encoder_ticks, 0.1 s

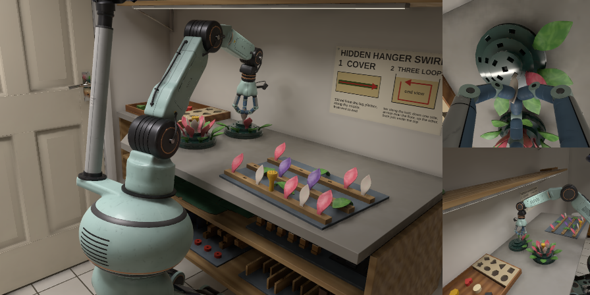R joints -4 24 75 8 64 146, 566 70 103, 8 14 -99, -82 -55 -15, 4, tips 0 -11 133, 8 5 132, -8 5 133. Torso joints 167. Base. Camera -830 -818 499, 77 55 -32, 59 -81 2
2005,2325,2902,2136,2782,3714,4,0,-11,133,8,5,132,-8,5,133,167,0,0,2048

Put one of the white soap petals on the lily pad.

2005,2326,2908,2136,2775,3713,0,0,-5,128,6,0,130,-7,0,130,167,0,0,2048
